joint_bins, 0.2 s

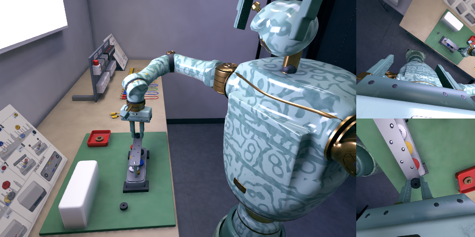R joints 97 77 -95 122 -125 103 135, 390 -358 132, 1 0 -100, 85 -53 1, 23. L joints 170 22 -102 81 -91 145 -173, 299 108 594, 17 0 -99, 0 -100 0, 110. Torso joints 328. Base. Camera 594 389 631, -40 -78 -48, -90 44 4

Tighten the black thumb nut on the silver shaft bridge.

128 127 128 127 128 127 125 26 128 128 128 128 128 128 128 255 128 128 128 128
